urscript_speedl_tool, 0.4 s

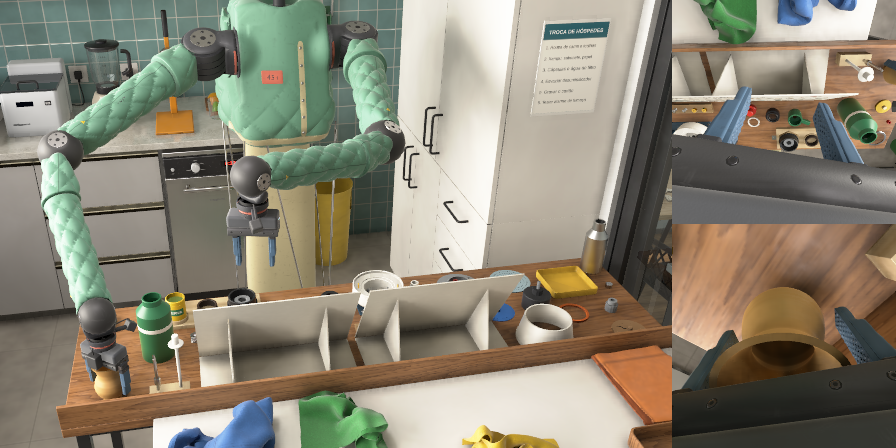R -567 1229 1399, 0 100 0, 89 0 -45, 98. L -176 848 1381, 0 100 0, -100 0 4, 64. Base. Camera 2081, 0 48 88, 100 -1 0

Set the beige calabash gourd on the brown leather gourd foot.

speedl(in_tool([0.002, 0.001, 0.001, 0.01, -0.01, 0.00]), a=5) # right
rq_move(90) # right
speedl(in_tool([0.000, 0.000, 0.000, 0.00, 0.00, 0.00]), a=5) # left
rq_move(106) # left
set_base([0.000, 0.000, 0.000])
